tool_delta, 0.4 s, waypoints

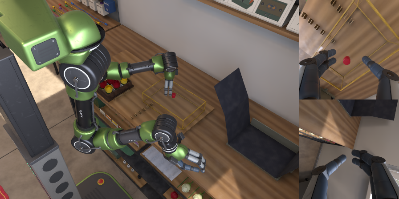R 156 918 546, 76 62 -20, 60 -79 -16, 13, tips 0 -15 146, 12 14 146, -12 14 147. L 74 1025 1095, -2 100 -6, 14 6 99, 63, tips 0 41 145, 12 -40 147, -12 -39 146. Base. Camera 1164, -2 71 70, 100 3 0

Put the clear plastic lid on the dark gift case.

R500500500500500500499t500500500i500500500m500500500 L472497498500499501501t500500500i500500500m500500500 B500500500
